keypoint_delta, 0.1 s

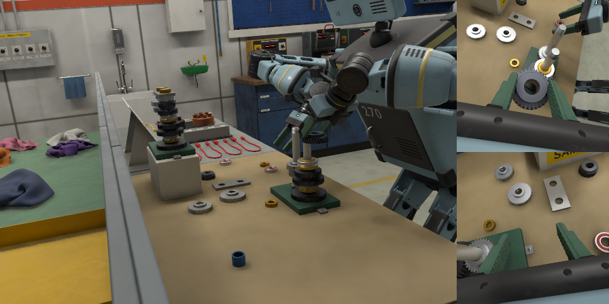R 148 338 1279, -68 71 -18, -26 0 97, 72. L 204 234 1019, -32 71 63, 89 0 45, 47. Base. Camera 475, -2 26 97, 100 8 0

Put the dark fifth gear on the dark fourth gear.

R464509532494500507503500509 L500475545486500494508500504 B500500500
